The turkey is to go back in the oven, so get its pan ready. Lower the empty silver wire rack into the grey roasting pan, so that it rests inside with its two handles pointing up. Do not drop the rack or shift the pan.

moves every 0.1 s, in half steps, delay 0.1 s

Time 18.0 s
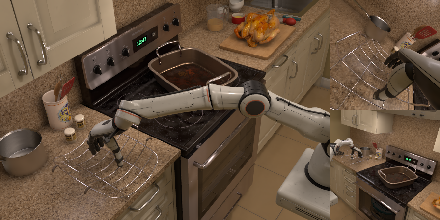C536 R424762531498600499419499559110t522500677i530631678m506631678r482632673l461634652e558688514

R500544500t500503500i500497500m500499500
R502536501t500499500i500499500m500499500
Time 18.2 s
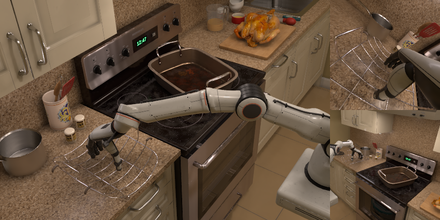C536 R424769531499600498419500558107t522502677i530630678m506631678r482632673l461634652e557689515

R502524501t499500500m499500500
R504518500i500501500m500501500
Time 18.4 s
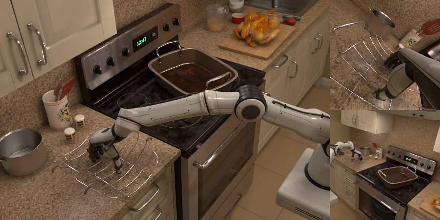C536 R423771531498600498419500558108t522501677i530629678m506630678r482632673l461633653e557690515

R504510500t500501500
hold
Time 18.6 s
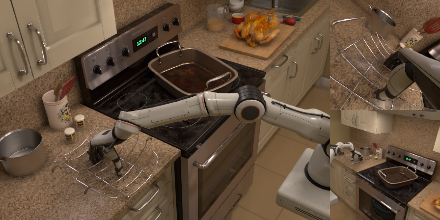C536 R423773531498600499419499558107t521502677i530630678m505630678r482632673l461633653e557690515

R503504499
Rt500504500i500495500m500495500r500496500l500496501
